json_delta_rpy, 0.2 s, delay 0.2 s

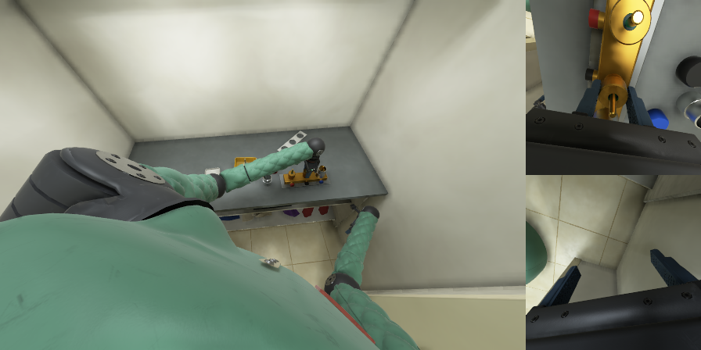R 732 -233 577, 0 0 -100, 95 -30 0, 110. L 727 155 867, 0 -1 -100, 79 62 -1, 39. Base. Head 34 55. Camera 123 42 1677, 46 32 -83, 56 -83 0

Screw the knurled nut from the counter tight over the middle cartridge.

{"left": {"rotation": {"roll": 0.0, "pitch": 0.0, "yaw": -5.7}, "grip": 0.00}}
